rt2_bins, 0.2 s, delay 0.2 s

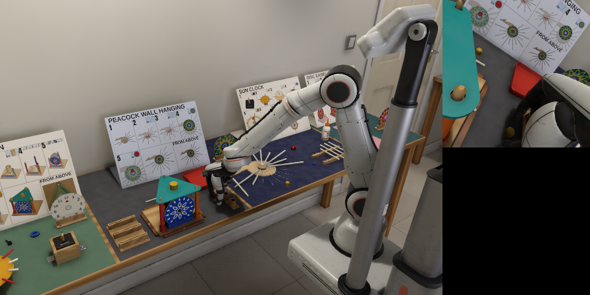R 554 231 29, 0 0 -100, 99 -17 0, 26, tips 21 33 177, 21 99 179, 9 62 105, -14 57 94, -30 56 85. Base. Camera -470 898 923, 73 -49 -48, -55 -84 2

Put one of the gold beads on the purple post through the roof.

0 128 128 129 128 128 128 207 128 128 128 128 129 127 128 128 128 128 128 128 128 128 128 128 128 128
